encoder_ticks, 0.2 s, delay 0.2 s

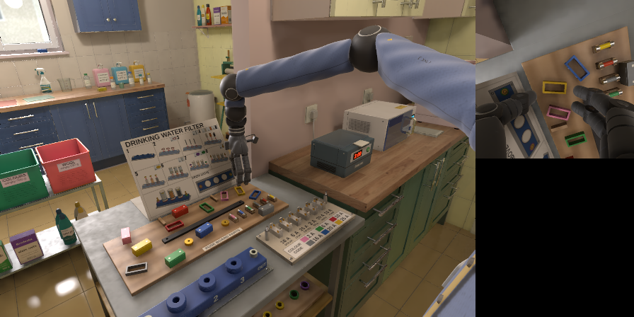R joints 107 29 -121 76 -73 20 -25, 920 -263 72, -2 0 -100, -95 32 2, 61, tips 0 -43 177, 15 41 178, -15 41 178. Torso joints 677. Base. Camera 107 310 596, 75 -52 -41, -59 -81 -4
3269,2374,675,2916,1222,2278,1765,61,0,-43,177,15,41,178,-15,41,178,677,0,0,2048

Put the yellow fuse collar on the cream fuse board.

3235,2374,675,2912,1246,2256,1768,62,0,-44,176,15,41,178,-15,41,178,677,0,0,2048
